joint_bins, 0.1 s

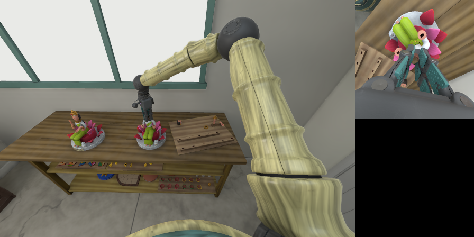R joints 124 17 41 88 -51 -60 -59, 821 -60 199, 0 -1 -100, 96 27 0, 13. Torso joints 642. Base. Head -19 38. Camera 132 -28 703, 75 -25 -61, -32 -95 0

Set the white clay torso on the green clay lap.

128 128 128 128 128 129 128 14 128 128 128 128 128 128
